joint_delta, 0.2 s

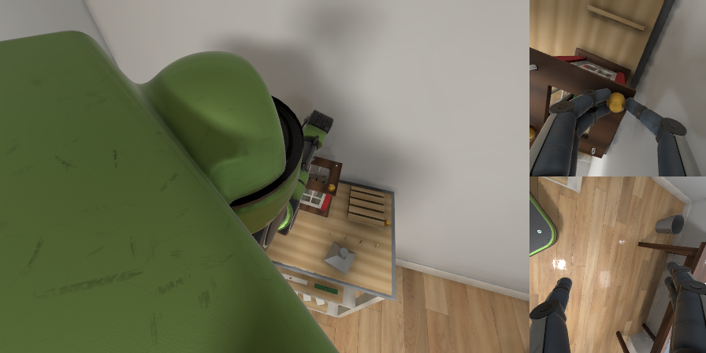R joints 21 -21 111 0 -105 0, 339 -316 111, 40 -15 -90, 85 -31 43, 126, tips 0 -75 146, 12 74 147, -12 74 147. L joints 42 21 80 -14 -67 -156, 484 621 209, -2 -5 -100, 43 90 -5, 18, tips 0 18 145, 12 -18 146, -12 -17 146. Torso joints 842. Base. Head 68 55. Camera 60 69 998, 22 54 -82, 93 -38 0

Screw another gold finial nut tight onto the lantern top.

R499501499500500501500i500500500m500500500 L483516477387444707502t500502500i500498500m500498500 B500500500
